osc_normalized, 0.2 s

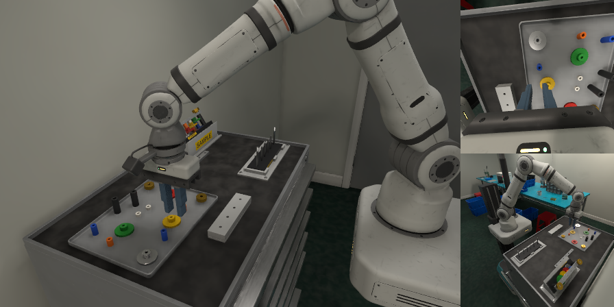R 529 291 63, 0 -1 -100, 100 -3 0, 20. Base. Camera 207 726 457, 36 -81 -46, -92 -40 -2

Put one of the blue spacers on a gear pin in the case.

[0.040, 0.155, -0.059, 0.000, 0.000, 0.000, 0.63, 0.000, 0.000, 0.000]
